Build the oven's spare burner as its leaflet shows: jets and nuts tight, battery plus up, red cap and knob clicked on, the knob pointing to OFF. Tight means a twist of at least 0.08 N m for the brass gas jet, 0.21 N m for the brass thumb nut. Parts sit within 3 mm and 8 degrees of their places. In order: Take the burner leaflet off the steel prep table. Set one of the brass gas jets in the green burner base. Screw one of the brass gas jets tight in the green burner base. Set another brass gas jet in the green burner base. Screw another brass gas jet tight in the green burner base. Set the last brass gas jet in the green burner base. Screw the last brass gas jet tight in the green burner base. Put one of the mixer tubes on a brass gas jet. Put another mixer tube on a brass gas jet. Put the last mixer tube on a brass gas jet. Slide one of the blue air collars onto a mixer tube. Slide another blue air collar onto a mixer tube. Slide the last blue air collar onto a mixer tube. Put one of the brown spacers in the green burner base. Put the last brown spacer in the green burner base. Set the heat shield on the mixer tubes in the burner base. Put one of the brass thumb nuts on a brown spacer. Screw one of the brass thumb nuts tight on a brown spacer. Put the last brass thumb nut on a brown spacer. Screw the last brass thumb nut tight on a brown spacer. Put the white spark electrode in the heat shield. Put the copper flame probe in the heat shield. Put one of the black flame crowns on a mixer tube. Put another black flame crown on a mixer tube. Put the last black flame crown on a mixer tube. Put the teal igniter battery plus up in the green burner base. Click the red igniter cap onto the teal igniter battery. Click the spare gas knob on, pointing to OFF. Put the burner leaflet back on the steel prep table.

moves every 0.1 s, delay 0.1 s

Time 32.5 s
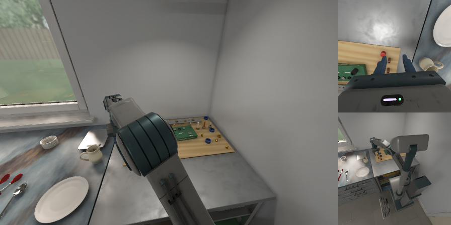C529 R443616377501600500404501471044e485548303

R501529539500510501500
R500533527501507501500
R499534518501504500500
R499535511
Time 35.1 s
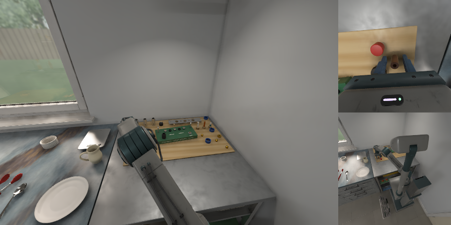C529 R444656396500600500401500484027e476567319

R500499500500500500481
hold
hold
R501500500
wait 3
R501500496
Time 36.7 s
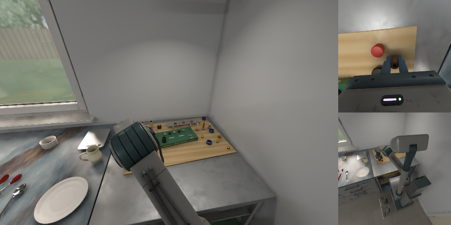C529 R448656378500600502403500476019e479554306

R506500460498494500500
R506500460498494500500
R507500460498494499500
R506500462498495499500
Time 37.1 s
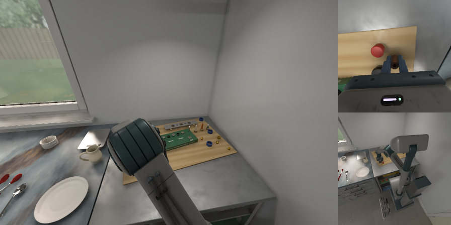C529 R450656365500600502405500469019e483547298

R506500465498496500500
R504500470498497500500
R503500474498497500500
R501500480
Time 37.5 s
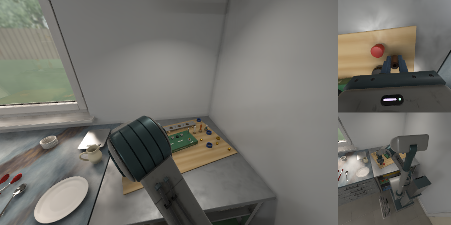C529 R453656355500600502406500465019e486543293

R500500485
hold
R498500494498499500525
R498500496
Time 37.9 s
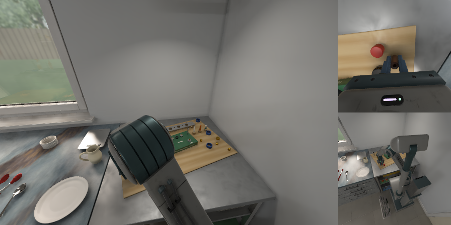C529 R453656352500600501407500464024e487542292

hold
R500500500
hold
R501500500
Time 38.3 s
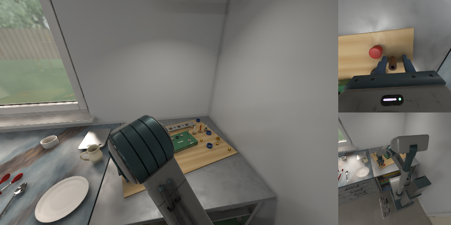C529 R453656352500600500407500463044e487542292

hold
hold
hold
hold
R499492500
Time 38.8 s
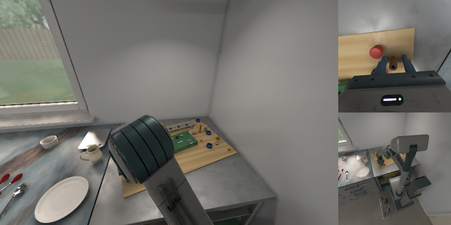C529 R453656352500600500407500463044e487542292

R499483500
R500469501
R504461503501501500500
R513465512501502500500
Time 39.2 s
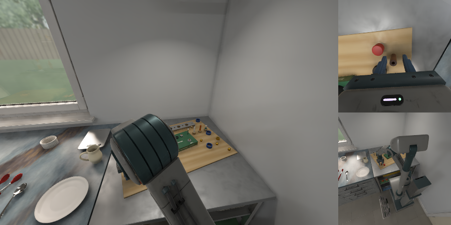C529 R453649352500600500407500463044e490540290

R524477523501503500500e511495501
R536487536501505500500e507500510
R544492544501506501500
R549493548502507501500
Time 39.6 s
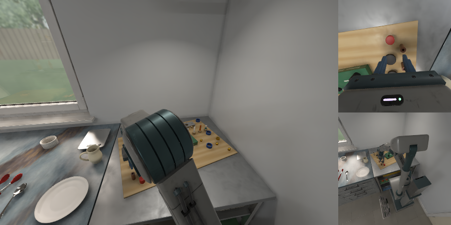C529 R464638363500600502405500468044e496538292

R549494549503508501500
R549494548503509500500
R549494548503509500500
R550494549503509500500
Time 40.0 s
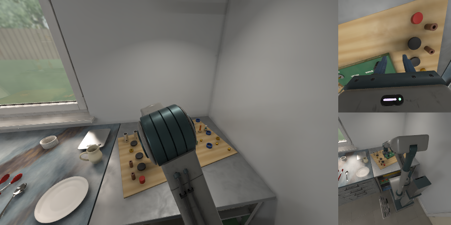C529 R483636382499600505402500479044e499540302

R550494549503509500500
R549494549503510500500
R549494549503510501500e508518533
R549494549504510500500
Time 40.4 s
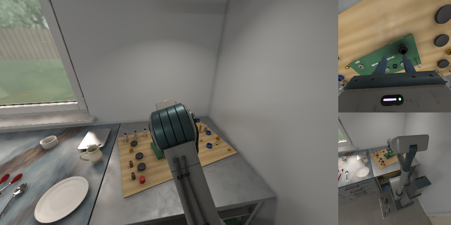C529 R501633399499600508400500491044e502544312

R550494549504510500500
R550493548503509500500
R551494548503509500500
R550494549503508500500
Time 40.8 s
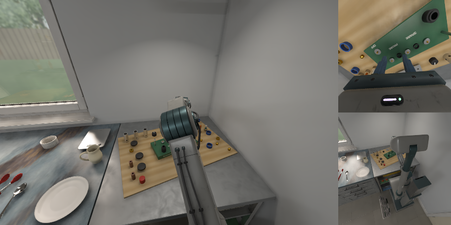C529 R521631419500599512400500504044e508553327

R548494548503507500500
R545494545503506500500
R541496540503506500500
R532502531502504500500
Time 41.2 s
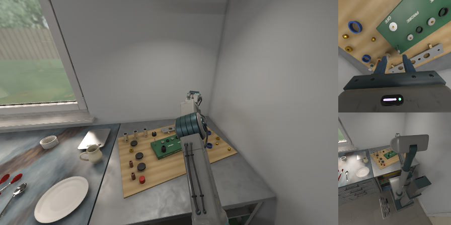C529 R542628440502599516401500515044e524573346

R523509522501503500500
R511512512
R504511505
R500506501
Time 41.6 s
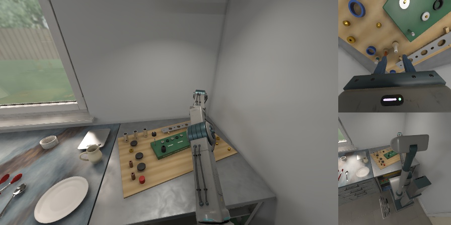C529 R550631447503599516402500519044e532584352

hold
hold
hold
hold
R499508500
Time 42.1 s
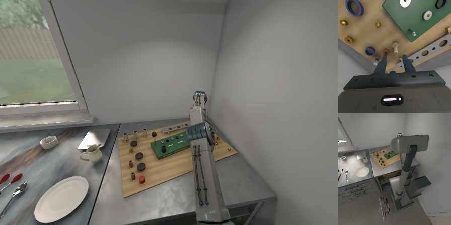C529 R550632448503599517402500519044e532583352

R499517500501500499500
R497531500
R496538500
R497540500
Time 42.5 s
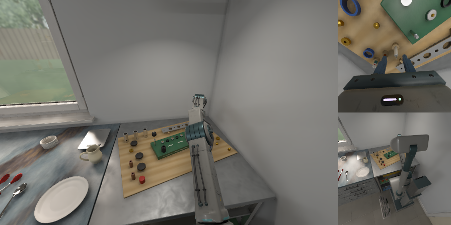C529 R550639448504598518402500519044e529582351

R499534500
R499524500e494508503
R499516500e496506503
R500508500e498503502
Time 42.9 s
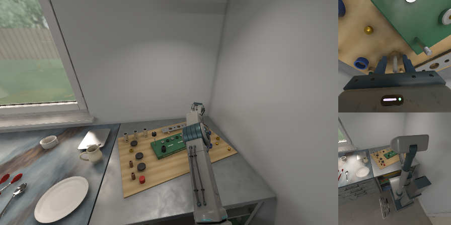C529 R549653448504598518402500519044e526586353

Re500500501
hold
R500500500500500500460
R500500500500500500460
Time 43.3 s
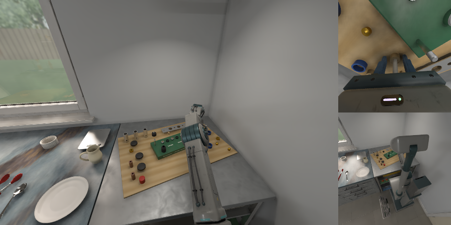C529 R549655448504598518402500519044e526586353

R500500500500500500464
hold
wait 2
R501500496
R502500491500501500500
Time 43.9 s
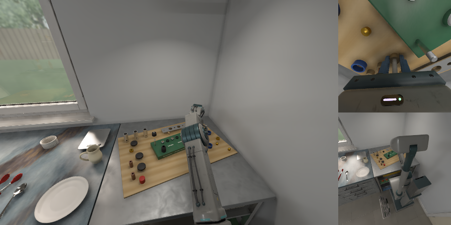C529 R549655448504598518402500519027e526585352

R504500480499502500500
R505500468498503500500
R507500460498504500500
R507500460498505500500
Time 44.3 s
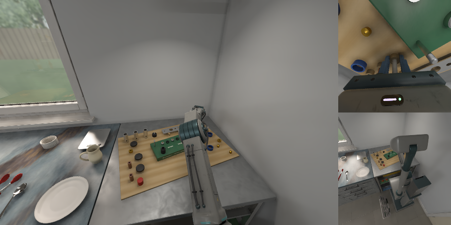C529 R550655441504598519402500521027e523578349

R507500459497506500500
R506500458497506501500
R506500458498506501500e491475480
R507500458498506500500
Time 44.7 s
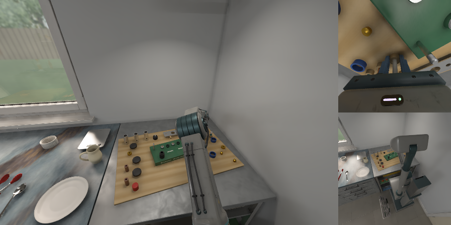C529 R553655425505598519404500528027e518564339

R507500458498506500500
R507500458498506501500
R507500458497506501500
R506500458497506501500
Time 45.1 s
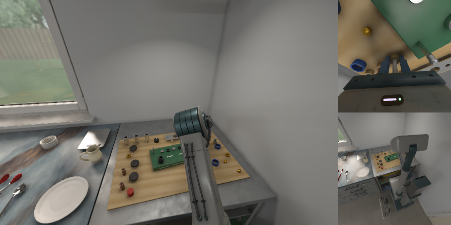C529 R555655413506598519406500534027e517557333

R506500460498506500500
R506500462498505500500
R505500467498504500500
R504500473
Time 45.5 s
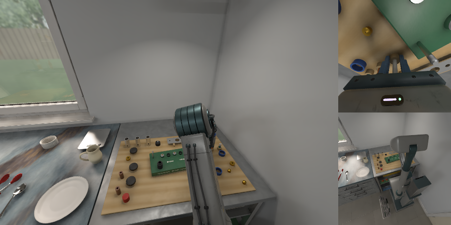C529 R557655400507598518408500540027e517550325

R503500480
R502500485
R502500492
R501500496498502501517
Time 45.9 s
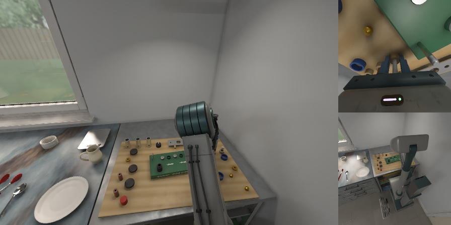C529 R558655394508598518409500541027e517547321

R501500497
R501500498499501500500
hold
hold
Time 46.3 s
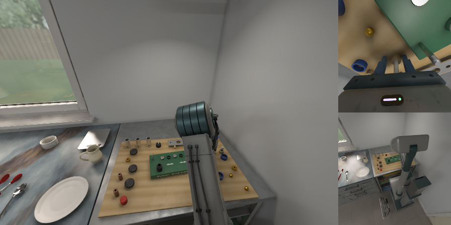C529 R558655394507598516409500542044e517547322

hold
R500493500
R500484500
R500470500e496491487
R500460500
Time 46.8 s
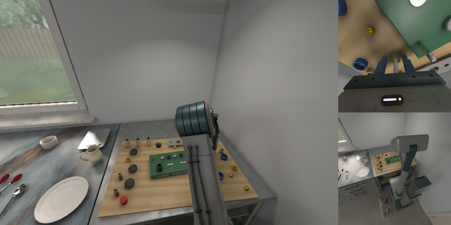C529 R558652394507598516409500542044e517546321

R502453497500496500500
R506455490499489500500
R513465480497473501500
R518479470495458501492
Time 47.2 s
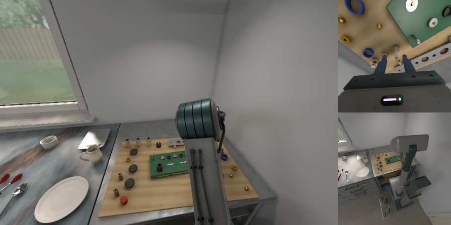C529 R559633391506599516405500532044e521538310

R525496462493448500500
R528508456493445498500
R530517453494445497500e520494489
R531519452494446497500
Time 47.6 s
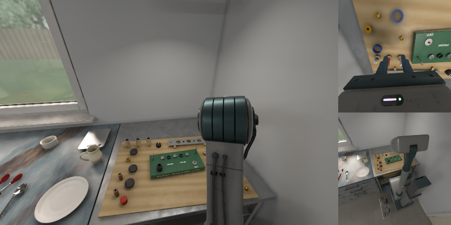C529 R569632376497600508407501462036e532534302

R531521455495451496500
R528522461496458496500
R519524472498470497500
R511525483499482498500
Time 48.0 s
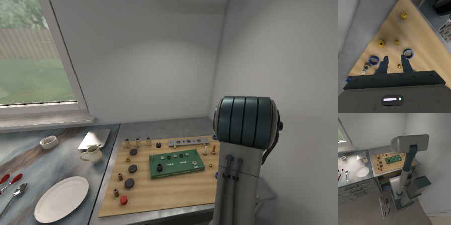C529 R581641358499600501449500414036e537533300

R504522493499492499500
R502514498
R500507500
R500502500
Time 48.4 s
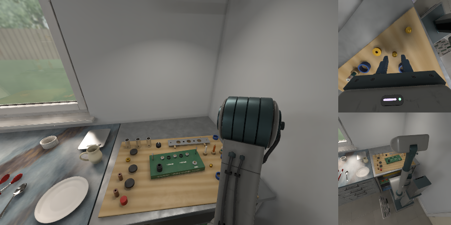C529 R583649356500600500458500409036e539535303

hold
hold
hold
R500508500
R500516500
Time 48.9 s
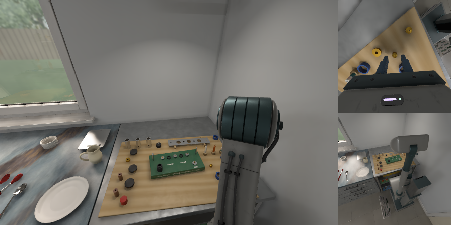C529 R583650356500600500458500409036e539535304

R500518500500499500500
R500514500
R500508500
R500503500500500500473
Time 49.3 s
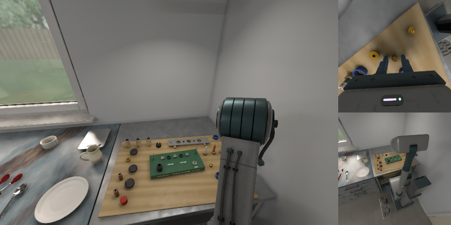C529 R583656356500600500459500409036e540537308

hold
R500500500
hold
R500499500
R500492500
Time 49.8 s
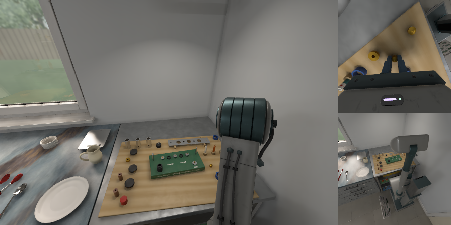C529 R583656356500600500459500409016e540537308

R498483501501499500500
R488473504500490500500
R475469508500479499500
R457475515500466499500
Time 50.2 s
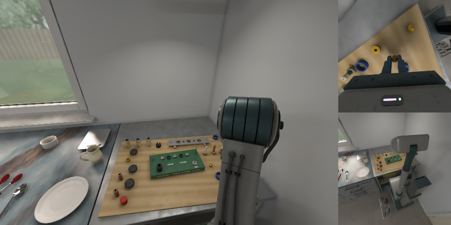C529 R578647357500600501472501404016e537534301

R443485520500456500500
R436491523499448500500
R434492523499443500500e485500499
R434492523500440500500
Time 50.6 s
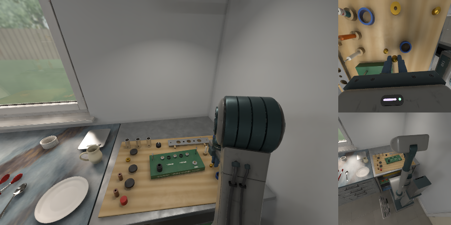C529 R554641366501600500539500408016e532532297

R434492523500439500500
R435493523500440500500
R435493523500443500500
R438493521500451501500
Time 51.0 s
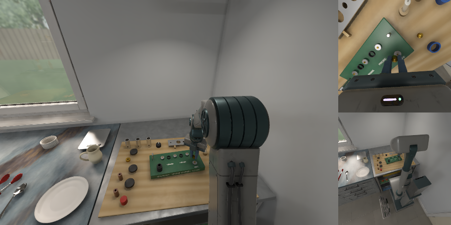C529 R528638375501600500595499468016e528533300

R445494519500461501500
R459502515500471500500e504508518
R471510511500479500500e513508519
R485513506500489501500e513507515
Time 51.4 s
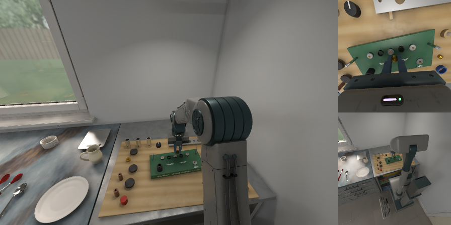C529 R510639382501600500599499513016e528537307

R494512502
R499507499
hold
R501500500
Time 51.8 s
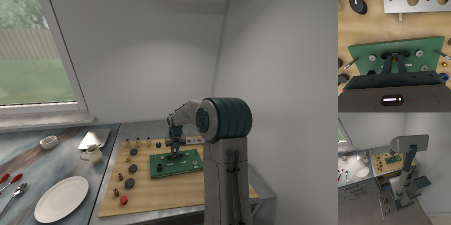C529 R508642382500600500599500516016e529538310

hold
hold
R501502500
R502504500
R502506500e506501503
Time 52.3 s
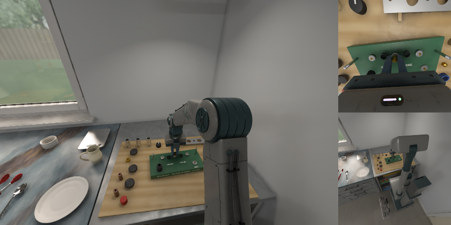C529 R509643382500600500599500516016e529538310

R501506500500504500500e507502504
R501504500500524500500
R501502500500547500500
R501502500500561500500
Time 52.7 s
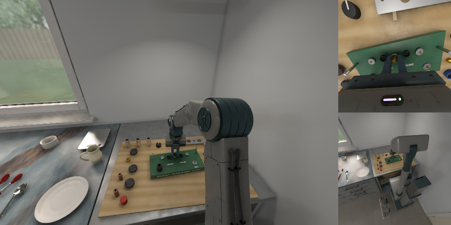C529 R509644382500600500599500485016e529538311

R501502500500564500500
R501502500500564500500
R501502500500564501500
R501502500500564501500
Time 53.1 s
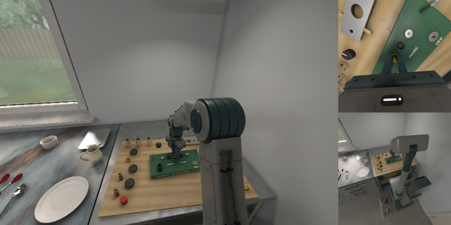C529 R509644382500600500551500414016e525538310

R501502500500565500500
R501502500500565500500
R501502500500564500500
R501502500500564501500
